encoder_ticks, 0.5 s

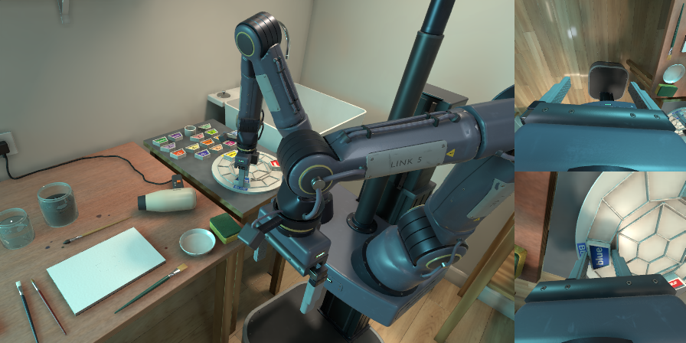R joints 2 20 -84 141 49 23 -75, 103 -413 34, 0 0 -100, -78 -63 0, 44. L joints -26 18 -3 92 -18 78 27, 428 126 278, 0 0 -100, 0 -100 0, 110. Torso joints 457. Base. Camera 715 363 720, -55 -63 -55, -79 60 10
2075,2277,1092,3657,2609,2310,1191,44,1754,2256,2009,3095,1846,2939,2360,110,457,0,0,2048

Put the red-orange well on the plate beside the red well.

1971,2292,975,3647,2563,2360,1228,50,1754,2256,2009,3095,1846,2939,2360,110,457,0,0,2048
